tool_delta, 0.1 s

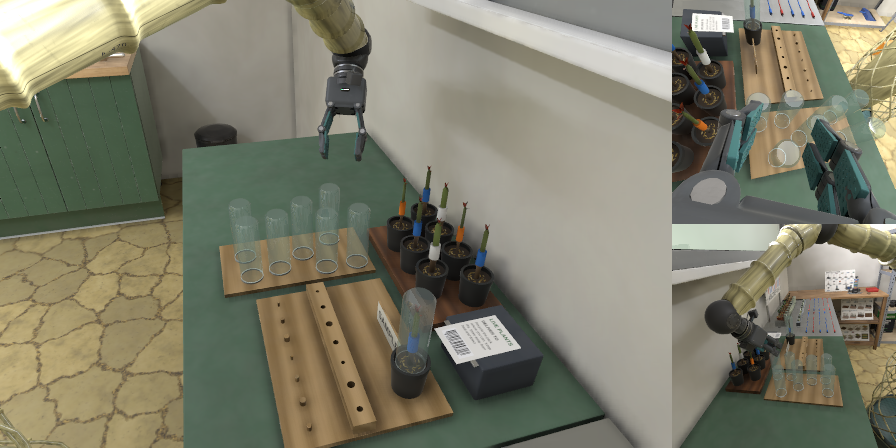R 15 404 890, -9 75 -65, -99 1 14, 58. Base. Camera 644, 1 55 83, 100 -1 0

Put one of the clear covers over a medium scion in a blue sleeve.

R489517506505515495500 B500500500
